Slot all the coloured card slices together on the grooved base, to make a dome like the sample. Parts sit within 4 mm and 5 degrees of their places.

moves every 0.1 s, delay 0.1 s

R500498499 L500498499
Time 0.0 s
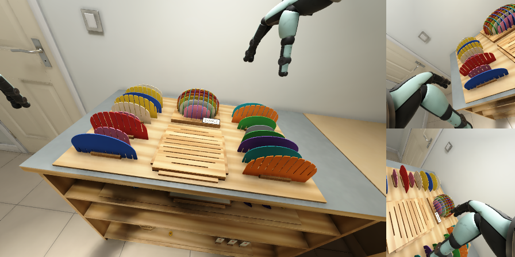C538 R541513323500600500468500595081t513490603i518589604m503590605e609508281 L428539299500600500532500405081t513510603i518411604m503410605e386524229 E481523

R501495498 L500495498e501496499
R501489496501500500500e500491498 L501488497501500500500e502486495
R501481495e500483497 L501480496e504476491
R501474495e499477497 L501474496e505471491
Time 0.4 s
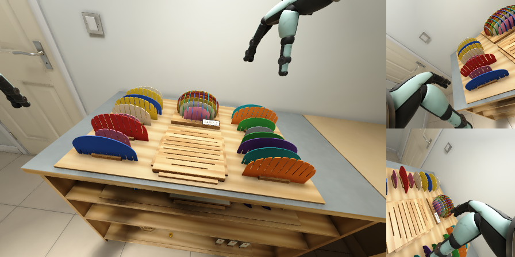C537 R541513324500600501468499595081t513490603i518589604m503590605e609509281 L428539300500600500532500405081t513510603i518411604m503410605e386524228 E481523

R501471496e497475497 L501471497e506470493
R500474499e498475497 L501474499e506472495
R500478501e499476496 L500478500e505474495
R500478501e499477496 L500479500e505476495
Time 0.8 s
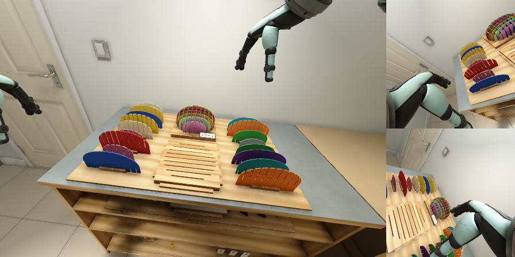C534 R538515331500600501467499595081t513490603i518589604m503590605e606512288 L426541306500600501532500405081t513510603i518411604m503410605e385524232 E480523

R500478500e499478497 L500479500e504477496
R499478500e499477497 L500478499e505477496
R499479500e499478497 L499479499e504477496
R500481500e499479497 L499481500e504478497
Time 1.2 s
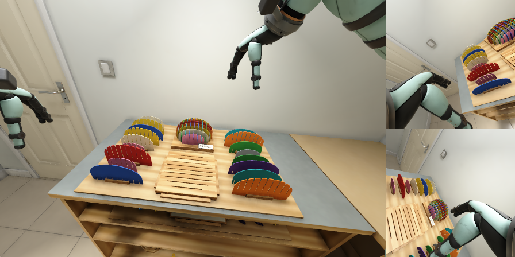C531 R536518338500600500467500594081t513490603i518589604m503590605e603514292 L423544313500600501533500406081t513510603i518411604m503410605e385525235 E481523

R500485501e500481498 L500485501e504480498
R499491502e500486500 L500492501e503486499
R499497501500500500500 L500498501499500500500
R500500500
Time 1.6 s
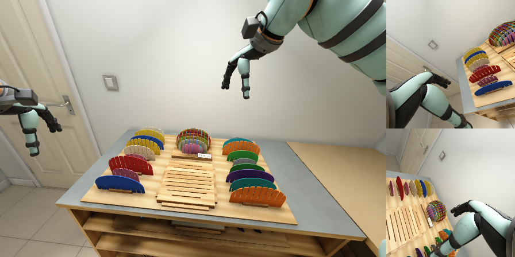C529 R534523344500600500467500594081t513490603i518589604m503590605e601515296 L421549318500600500533500406081t513510603i518411604m503410605e385526238 E480523

hold
L500497499501500500500
hold
R500497497500500500500 B502500498
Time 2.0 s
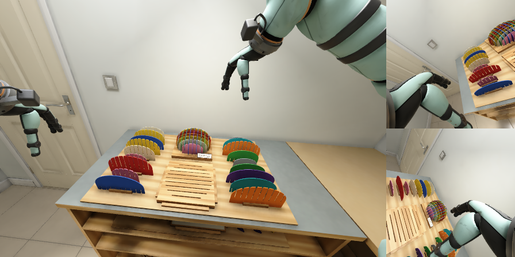C529 R534523344500600500467500594081t513490603i518589604m503590605e602515296 L421549318500600500533500406081t513510603i518411604m503410605e385525238 E481523

B509502488
B520503473
B532505457
B541506446
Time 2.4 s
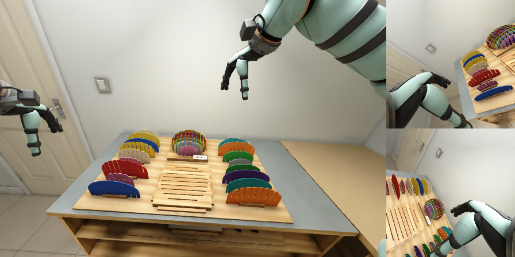C529 R533522345500600501467499594081t513490603i518589604m503590605e600515299 L421548319500600501533501406081t513510603i518411604m503410605e385526238 E480523

L498501505 B547506437
B551506432
B551506432
B548506436
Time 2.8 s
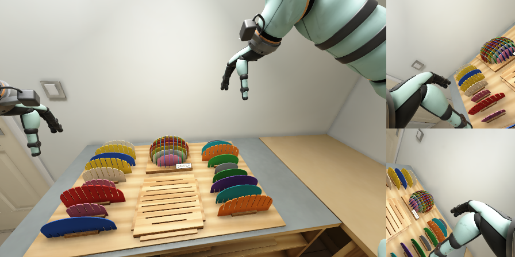C529 R534523344500600500467500594081t513490603i518589604m503590605e601515296 L421549318500600500533500406081t513510603i518411604m503410605e387525232 E481523

B542505444
B534504455
B523503469
B511502484
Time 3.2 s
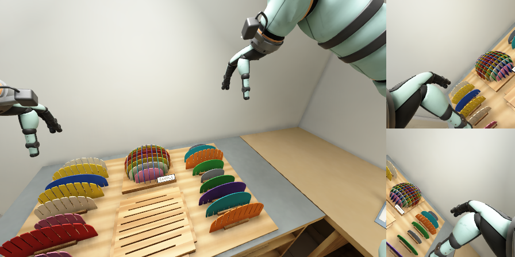C530 R534523343500600500467500594081t513490603i518589604m503590605e602514294 L421549317500600500533500406081t513510603i518411604m503410605e386525234 E481523

hold
hold
hold
hold
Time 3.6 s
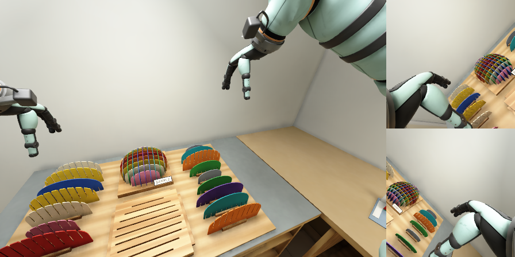C529 R534522343500600500467500594081t513490603i518589604m503590605e602515296 L421548317500600500533500406081t513510603i518411604m503410605e385525238 E481523

hold
hold
hold
hold
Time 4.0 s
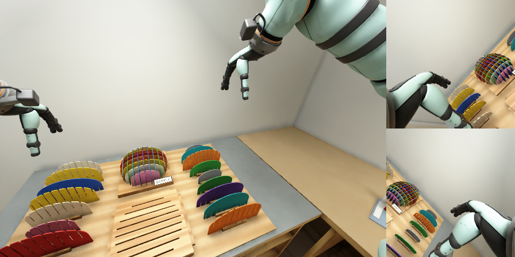C529 R534523344500600500467500594081t513490603i518589604m503590605e601515296 L421549318500600500533500406081t513510603i518411604m503410605e385525238 E481523

hold
hold
E511512
E534538
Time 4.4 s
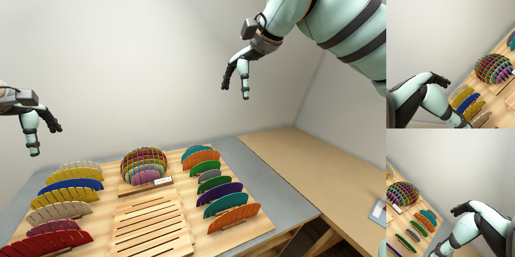C529 R534522344500600500467500595081t513490603i518589604m503590605e601515296 L421549318500600500533500406081t513510603i518411604m503410605e385525239 E481523

E558565
E571580
E564571
E541545
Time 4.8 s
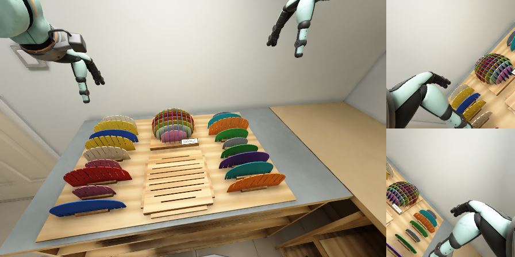C545 R560516336500600500490500600081t513490603i518589604m503590605e615509274 L445543337500600500510500401081t513510603i518411604m503410605e391519268 E494538

hold
hold
hold
hold
